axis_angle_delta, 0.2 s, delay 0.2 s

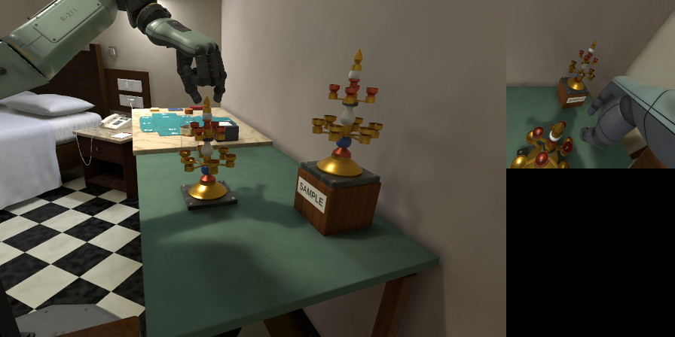R 444 155 280, 22 9 -97, 87 -46 15, 16, tips 19 31 149, 20 82 150, 8 52 89, -13 48 79. Base. Camera 493 -496 366, 9 93 -37, 100 -8 5

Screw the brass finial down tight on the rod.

position: 3.9 -4.0 2.0; rotation: -0.81 -0.08 -0.59 6.1; gripper: 1.7; thumb: -0.1 0.0 0.0; index: 0.0 0.0 0.0; middle: 0.0 0.0 0.0; ring: 0.0 0.0 0.0
base: 0.0 0.0 0.0
